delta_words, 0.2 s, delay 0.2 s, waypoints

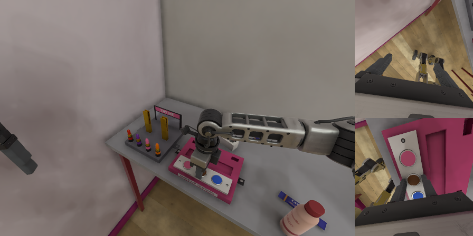R 85 448 297, 0 100 0, 52 0 85, 40. L -341 240 154, 0 100 0, 98 0 20, 110. Base. Camera 493, 0 60 80, 100 0 0

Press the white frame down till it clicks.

R down 17 tipaway 0 L right 0 tipaway 0 B500500500
